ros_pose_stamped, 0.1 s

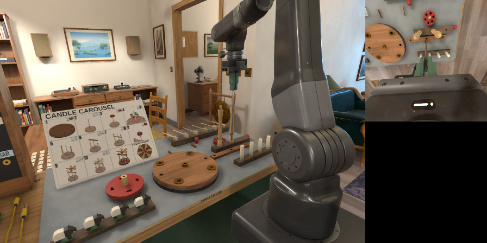R 493 -202 1191, 0 -1 -100, 1 -100 1, 7. Base. Camera -129 443 1319, 82 -49 -31, -53 -85 -4
pose: {position: {x: 0.4931, y: -0.2019, z: 1.1910}, orientation: {x: 1.000, y: 0.004, z: -0.002, w: 0.003}}
gripper: {position: 0.0072}
base: {forward: 0.0000, left: 0.0000, turn_left: 0.000}

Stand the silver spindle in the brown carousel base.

pose: {position: {x: 0.4880, y: -0.1513, z: 1.1985}, orientation: {x: 1.000, y: 0.004, z: -0.002, w: 0.000}}
gripper: {position: 0.0000}
base: {forward: 0.0001, left: 0.0000, turn_left: 0.000}
